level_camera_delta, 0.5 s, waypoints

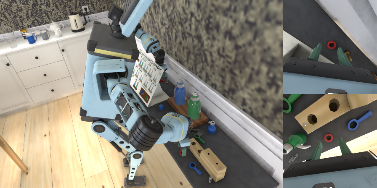R 124 898 651, 0 100 -1, 15 -1 -99, 52. L 66 900 1393, 0 100 0, 80 0 -60, 52. Base. Camera 941, -7 61 79, 99 11 0

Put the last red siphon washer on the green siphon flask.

R500499499 L506524496500499500500 B500500500
